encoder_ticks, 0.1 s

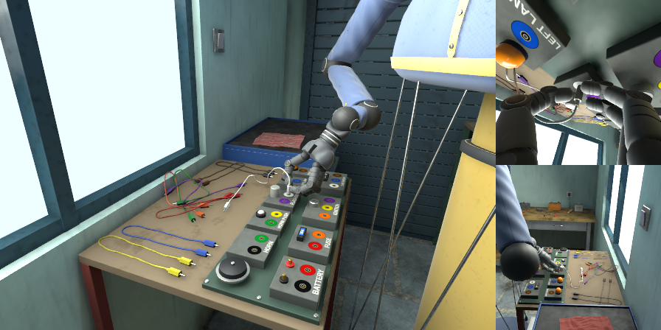R joints 2 58 -82 134 58 -58 -82, 377 -236 55, 59 5 -81, -34 92 -19, 16, tips 0 -20 159, 15 13 158, -15 23 161. Torso joints 926. Base. Camera 600 581 453, -10 -93 -36, -99 10 1
2074,2706,1112,3576,2704,1391,1118,16,0,-20,159,15,13,158,-15,23,161,926,0,0,2048

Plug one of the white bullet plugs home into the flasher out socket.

2105,2728,1111,3586,2602,1347,1222,18,0,-21,159,15,18,159,-15,19,160,926,0,0,2048
